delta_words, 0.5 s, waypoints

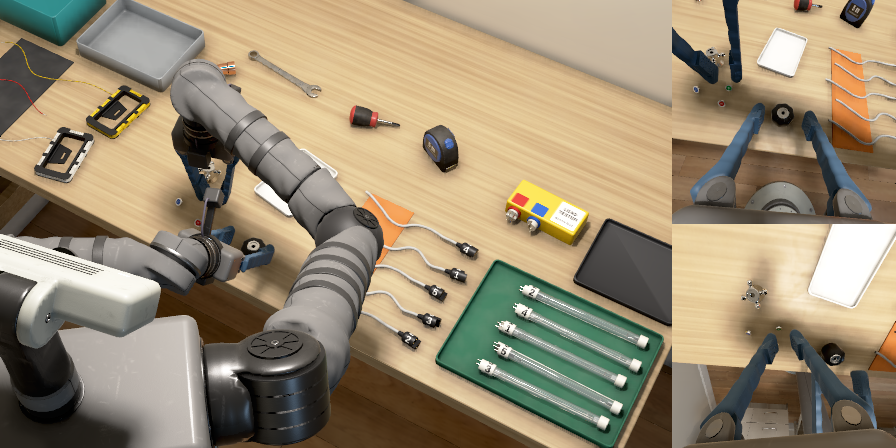R -203 1502 1161, 0 100 -1, 97 0 -26, 20. L -143 1507 1053, 35 71 62, 87 0 -49, 60. Camera 1564, 0 81 59, 100 0 0

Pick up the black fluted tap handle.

R left 9 down 14 near 1 tipaway 0 L down 1 tipaway 0
